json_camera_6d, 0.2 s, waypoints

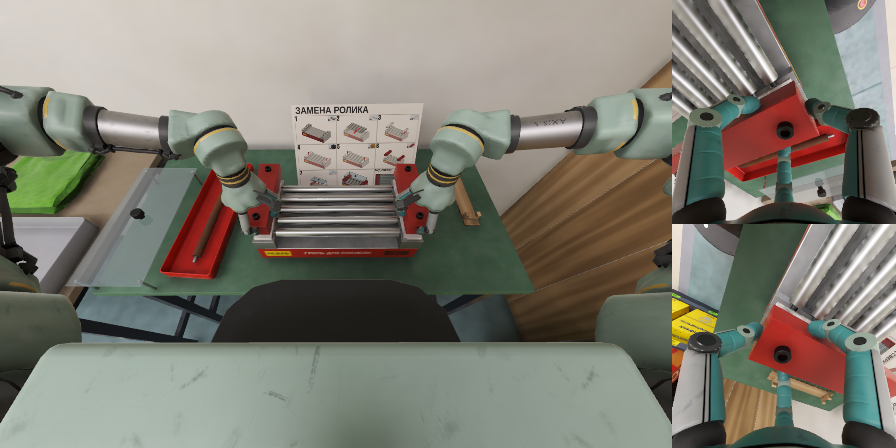R 210 -14 574, 0 54 84, -1 -84 54, 59, tips 0 -35 146, 33 20 146, -34 20 146. L -200 -12 574, 0 54 84, -1 84 -54, 59, tips 0 35 146, 34 -20 146, -34 -19 146. Base. Head 0 57. Camera 659, 0 -54 -84
{"right": {"position": [0.210, -0.014, 0.574], "rotation": [-1.000, 0.007, 0.000, -0.006, -0.844, 0.536], "gripper": 0.059, "thumb": [0.000, -0.035, 0.146], "index": [0.033, 0.020, 0.146], "middle": [-0.034, 0.020, 0.146]}, "left": {"position": [-0.200, -0.012, 0.574], "rotation": [1.000, 0.007, 0.000, -0.006, 0.843, -0.537], "gripper": 0.059, "thumb": [0.000, 0.035, 0.146], "index": [0.034, -0.020, 0.146], "middle": [-0.034, -0.019, 0.146]}, "base": [0.000, 0.000, 0.000], "head": [-0.001, 0.999]}

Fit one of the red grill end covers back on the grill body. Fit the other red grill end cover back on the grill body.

{"right": {"position": [0.210, -0.014, 0.574], "rotation": [-1.000, 0.002, 0.002, 0.000, -0.843, 0.539], "gripper": 0.045, "thumb": [0.000, -0.010, 0.136], "index": [-0.003, 0.003, 0.129], "middle": [0.002, 0.002, 0.129]}, "left": {"position": [-0.200, -0.012, 0.574], "rotation": [1.000, 0.002, 0.000, -0.002, 0.843, -0.538], "gripper": 0.044, "thumb": [0.000, 0.011, 0.137], "index": [-0.001, -0.003, 0.130], "middle": [0.001, -0.002, 0.130]}, "base": [0.000, 0.000, 0.001], "head": [-0.002, 0.998]}
